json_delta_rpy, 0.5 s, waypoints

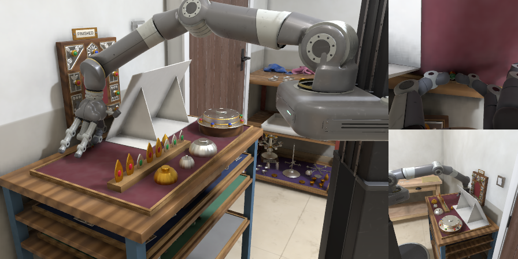R 774 -257 20, 14 7 -99, 26 96 10, 10, tips 0 -19 158, 30 123 158, 0 14 160, -30 125 157. Base. Camera 380 871 486, 2 -94 -34, -100 -2 0

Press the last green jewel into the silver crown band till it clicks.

{"arm": {"grip": 0.00, "thumb": {"thumb_x": 0.0, "thumb_y": 4.9, "thumb_z": -2.0}, "index": {"index_x": 0.0, "index_y": -6.6, "index_z": 5.2}, "middle": {"middle_x": 0.0, "middle_y": -7.9, "middle_z": -3.1}, "ring": {"ring_x": 0.0, "ring_y": -10.2, "ring_z": 7.8}}}
